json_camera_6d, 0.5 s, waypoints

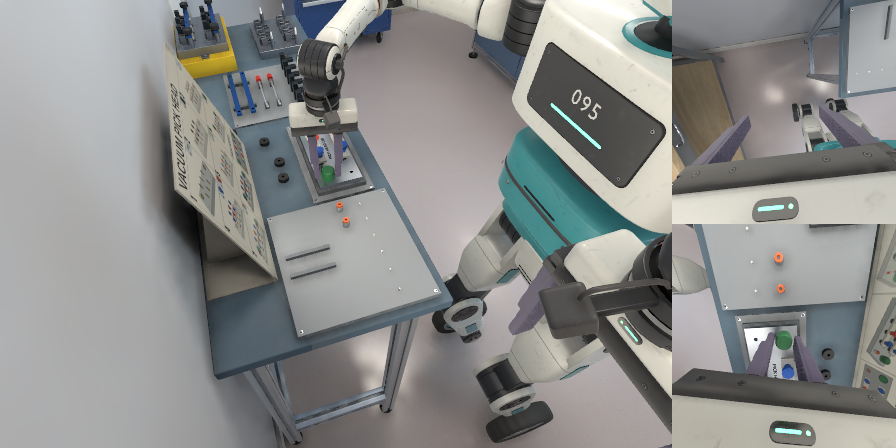R -19 -119 883, 4 62 78, -100 9 -2, 36. L 219 157 380, 4 62 78, -30 -74 60, 128. Base. Camera 653, -4 -62 -78
{"right": {"position": [-0.019, -0.119, 0.883], "rotation": [0.088, 0.777, -0.623, -0.995, 0.094, -0.024], "gripper": 0.036}, "left": {"position": [0.219, 0.157, 0.380], "rotation": [-0.954, 0.256, -0.157, -0.298, -0.740, 0.604], "gripper": 0.128}, "base": [0.000, 0.000, 0.000]}

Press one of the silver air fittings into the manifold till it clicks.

{"right": {"position": [-0.020, -0.135, 0.863], "rotation": [0.188, 0.763, -0.618, -0.981, 0.171, -0.088], "gripper": 0.025}, "left": {"position": [0.220, 0.157, 0.381], "rotation": [-0.954, 0.256, -0.157, -0.298, -0.740, 0.604], "gripper": 0.128}, "base": [0.000, 0.000, 0.000]}
